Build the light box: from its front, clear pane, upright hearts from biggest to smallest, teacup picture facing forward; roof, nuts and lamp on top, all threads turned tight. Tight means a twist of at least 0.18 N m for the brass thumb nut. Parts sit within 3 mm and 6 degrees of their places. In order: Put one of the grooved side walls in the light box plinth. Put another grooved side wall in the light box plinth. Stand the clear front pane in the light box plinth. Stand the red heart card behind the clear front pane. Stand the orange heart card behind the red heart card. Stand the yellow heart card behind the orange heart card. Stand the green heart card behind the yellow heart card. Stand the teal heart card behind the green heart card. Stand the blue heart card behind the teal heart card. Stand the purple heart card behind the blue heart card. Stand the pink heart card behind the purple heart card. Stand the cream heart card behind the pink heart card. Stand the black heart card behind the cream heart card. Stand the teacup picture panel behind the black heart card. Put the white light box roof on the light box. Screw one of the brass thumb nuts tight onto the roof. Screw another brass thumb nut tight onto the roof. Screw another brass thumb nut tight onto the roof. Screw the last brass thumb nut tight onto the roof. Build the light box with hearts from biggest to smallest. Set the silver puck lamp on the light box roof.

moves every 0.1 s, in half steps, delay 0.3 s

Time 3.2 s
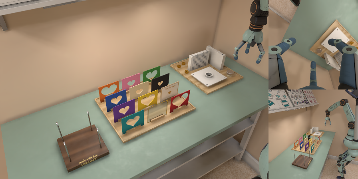C538 R644660512500600500448500585095t500440647i546527647m454527647e647554436

R515512535502600499500t500509500i489494487m511494487
R515512535502602499500t500511496i496498494m504498494
R513512534501600502500t500512492i496498494m504498494
R513514536501600502500t500512488
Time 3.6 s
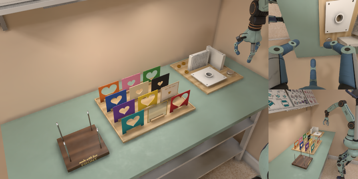C538 R647663520500600500530500595065t500451647i532518639m468518639e648560444

R516514537502600499500t500510491i499499499m501499499
R516514537502602499500t500510497i491495495m509495495
R513514536500600500500t500497504i499500500m501500500
R514516538500598500500t500499500
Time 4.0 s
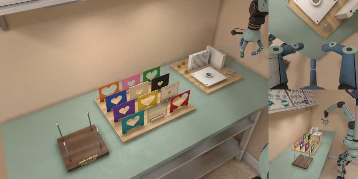C538 R650666528500600500587500549050t500466636i528516633m472516633e649565451

R515516539500600500500t500501497i499500500m501500500
R515516541502600499500t500502494i502501500m498501500
R519516544502600499500
R519518546502598499500
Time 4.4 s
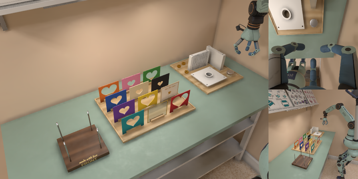C538 R653669536500600500599500485046t500467637i526515633m474515633e650570456

R517518547503590501500
R515516541501574502500
R510510526500544500500
hold
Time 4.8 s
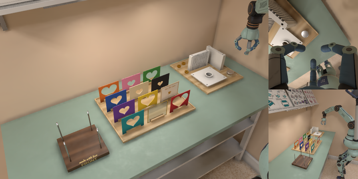C538 R657673546500600500558500418046t500468632i527516632m473516632e653581465

R501498502502502499500
hold
R500500500
B506504501
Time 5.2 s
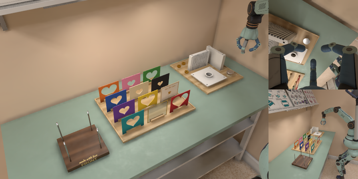C538 R658674550500600500540500408047t500468632i527516632m473516632e654585468

B516511504
B527518506
B537525508
B544530510
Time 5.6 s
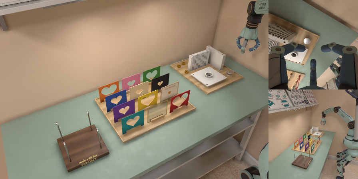C538 R656674551499600500541501409047t500468632i527516632m473516632e651585469

B547532511
B548533511
B546532510
B542529509
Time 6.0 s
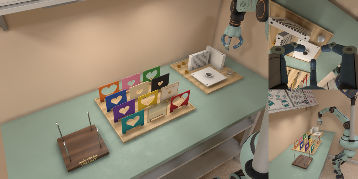C538 R631674563500600500543500410047t500468632i527516632m473516632e630585480

B534523508
B526517506
B515510503
hold
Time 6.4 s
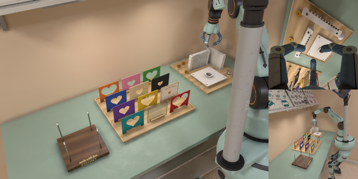C538 R609674572500600500546500411047t500468632i527516632m473516632e612585488

hold
hold
hold
hold
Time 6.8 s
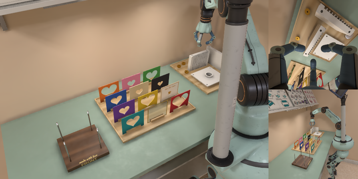C538 R602674575500600500546500411047t500468632i527516632m473516632e603585493

hold
hold
hold
hold
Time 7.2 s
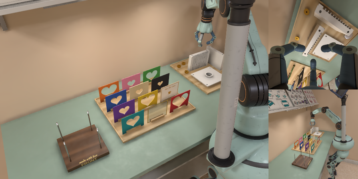C538 R603674575500600500546500411047t500468632i527516632m473516632e604585492

hold
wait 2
R497524492
R493550488
R493562488
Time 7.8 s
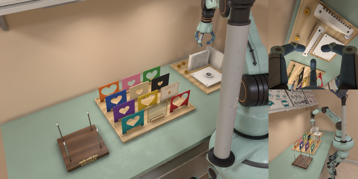C538 R603674575500600500546500411047t500468632i527516632m473516632e603585492

R497562492
R499554496
R499544498
R500538500
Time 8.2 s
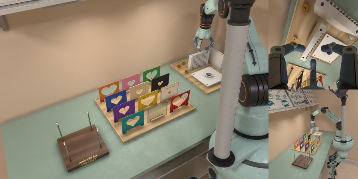C538 R602686573500600500546500411047t500468632i527516632m473516632e603587494

R500536500
R500520500
R500508500
hold
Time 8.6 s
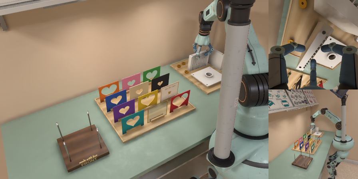C538 R602695573500600500546500411047t500468632i527516632m473516632e603591496

hold
Rt500504500i496498500m504498500
hold
Ri496498500m504498500
Rt500506500i496497500m504497500
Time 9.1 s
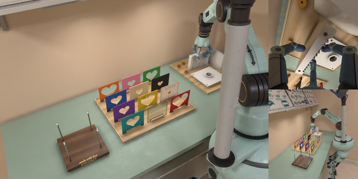C538 R602696573500600500546500411046t500469632i526516632m473515632e603592497

Ri496497500m504497500
hold
Rt500498500i496498500m504498500
Ri496497500m499500500
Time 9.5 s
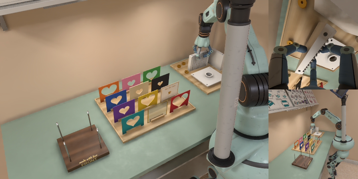C538 R602696573500600500546500411036t500474632i522513632m478513632e603592496

Ri496497500
Ri496497500
Rt500503499i498499499m503498499
Rt500507498i494496496m509495496
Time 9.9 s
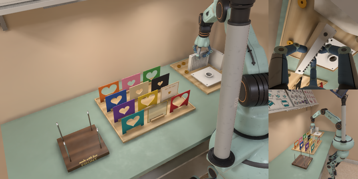C538 R602696573500600500546500411031t500473633i518511633m480512633e603592496

Rt500511495i491494492m513493492
Ri489493491m512493492
Rt500511495i489492492m510493494
hold
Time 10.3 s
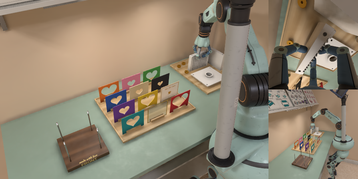C538 R602696573500600500546500411026t500475632i515510632m484510631e603592497

hold
Rt500510495
hold
R500496500
R500476500
R499450496500498500500
R487432488500492500500
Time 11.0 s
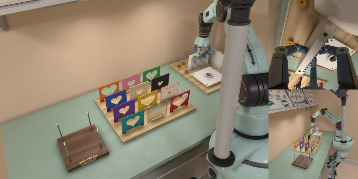C538 R602696573500600500546500411025t500476632i515510632m484510631e603592497

R474422476500486500500
R454428457500474500500
R438440442500464500500
R429454435498456501500
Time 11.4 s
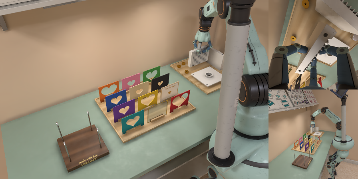C538 R599683570500600500551500414025t500476632i515510632m484510632e601583491

R427464431498452501500
R424472428500446500500
R424478426500442500500
R422482427498438501500
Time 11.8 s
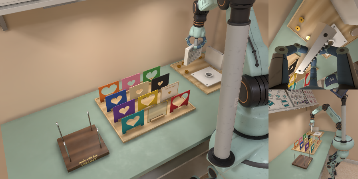C538 R584672556500600500575500434025t500476632i515510632m484510632e595570480

R422484429498436501500
R422484427498434501500
R421484425498432501500
R422486427498430501500
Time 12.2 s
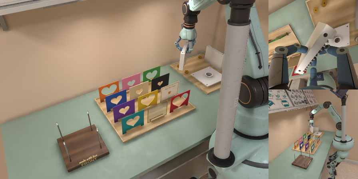C538 R568668540500600501597500475025t500476632i515510632m484510632e589562469

R422486427500428500500
R422484427500424500500
R422484427498424501500
R422486427498424501500
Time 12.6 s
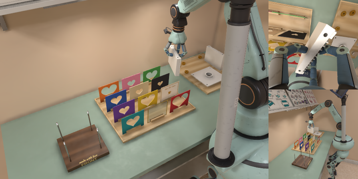C538 R553665526500600500598500521025t500476632i515510632m484510632e586558461

R422488427498422501500
R424488426498422501500i489491491
R424490426498422501500
R422492427500422500500
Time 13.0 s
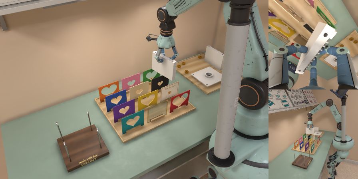C538 R536662510500600500570500571025t500476632i515510632m484510632e582554453

R419492425500420500500
R421492425498420501500
R424492426498422501500
R424492426498424501500
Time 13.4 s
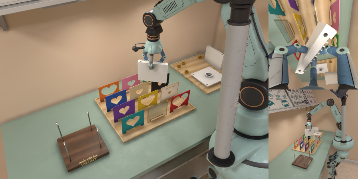C538 R519660494501600501518499598025t500476632i515510632m484510632e577553447

R421492425498422501500
R419492425498422501500
R422492427498426501500
R421492425500426500500i491490492m506493495
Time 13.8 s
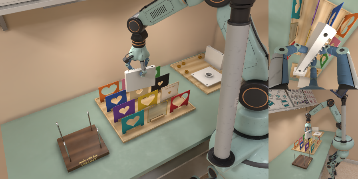C538 R500659476501600500453500588025t500476632i515510632m484510632e568555442

R423492424500428500500i493489493m502494498
R424492426498432501500
R422492427498432501500
R424492426499436503500
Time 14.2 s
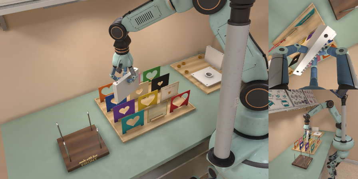C538 R485657462501600501417501556021t500476633i513511631m489509629e561558439

R424492426501438502500t500511494i494488493m501494499
R423492424500440500500
R423494424500444500500
R421494425498448501500
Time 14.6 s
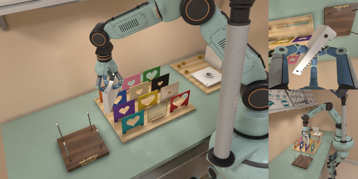C538 R468656445500600500400500509020t500476633i512510631m489509629e550564433

R424492428498452501500t500511493m500494499
R437494440501462502500
R454496455501474502500
R476496477i494488492m499495499
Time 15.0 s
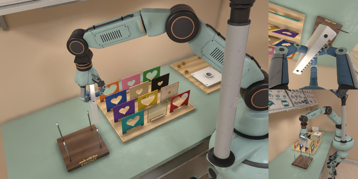C538 R449654427501600500407501464020t500476633i513510631m489509630e534579424

R493498492498496501500
hold
hold
Rt500512493m498495500
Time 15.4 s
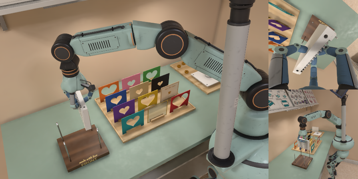C538 R443653421501600500412501453021t500475633i512510631m489508630e529586420

hold
hold
R518504508502496499500
R535508515501492497500
R535512513499492496500
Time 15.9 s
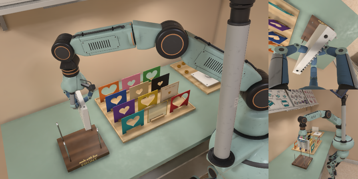C538 R443653421500600500412500453021t500475633i512510631m488509630e529586420

R522518507499492496500t500512492i495487493m497494500
R508520504
R501516502
R500508500
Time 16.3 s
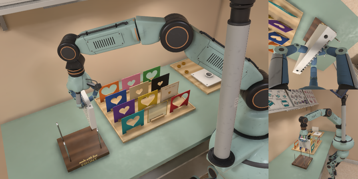C538 R448655423502600500414501449021t500475633i512510631m488509630e533581422

hold
hold
R500500500
R500504500
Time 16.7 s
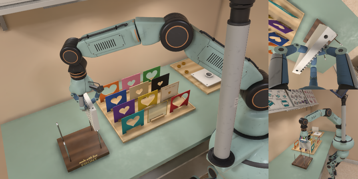C538 R449659424503600500415502447021t500475633i512509631m488508630e533581422

R500508500
R500510500
R500498500
hold
hold
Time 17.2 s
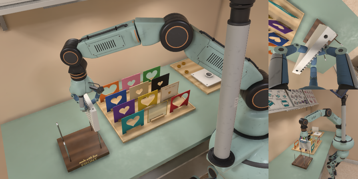C538 R449660424503600500415502447021t500475633i512509631m488508630e532581422

hold
hold
hold
hold
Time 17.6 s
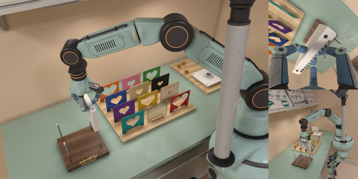C538 R449660424503600500415502447021t500475633i512509631m488508630e532581422

R500500500
R500502500
hold
R501502497
R504502499
hold
R503500503
R501502504
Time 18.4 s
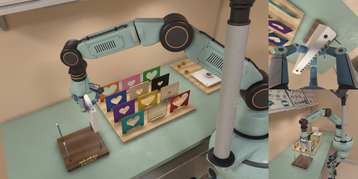C538 R449660423503600500415502447021t500475633i512509631m488508630e533581422

R500502504
R497502503i496489494m497494501
R496502500
R497502497
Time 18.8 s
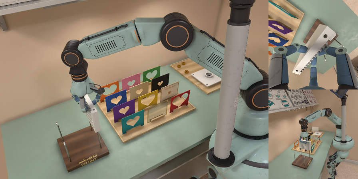C538 R449661424503600500415502447021t500475633i512509631m488508630e533581423

R500500496
R502500495
R506502498
R506502500
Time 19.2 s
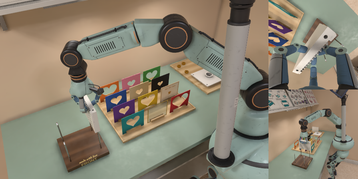C538 R449661424503600500415502447021t500475633i512509631m488508631e532582422

R503500501
R499500503
R497502503
hold
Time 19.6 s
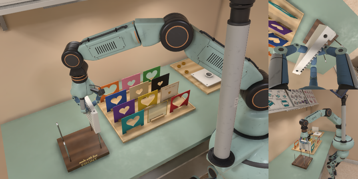C538 R450662423503600500415502447021t500475633i512509631m488508631e533581422

hold
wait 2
R500504500
R500508500
R500510500
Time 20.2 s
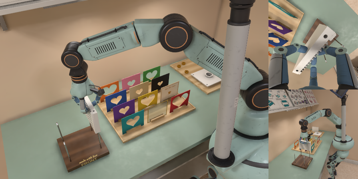C538 R449662424503600500415502447021t500475633i512509631m488508631e532581423

R500498500
R500498500
hold
hold
hold
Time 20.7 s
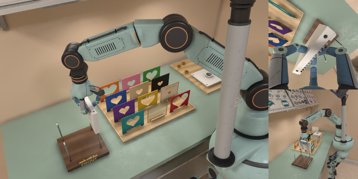C538 R449663424503600500415502447021t500475632i512509631m488508631e532582423

hold
Rm497493499
R502500499
R504502499
hold
R501502504
R500500504
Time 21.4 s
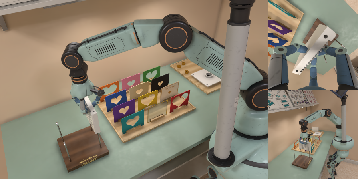C538 R449663424503600500415502447021t500475632i512509631m488508631e532581423

R498500505
R497502503
R496502501
R497502499
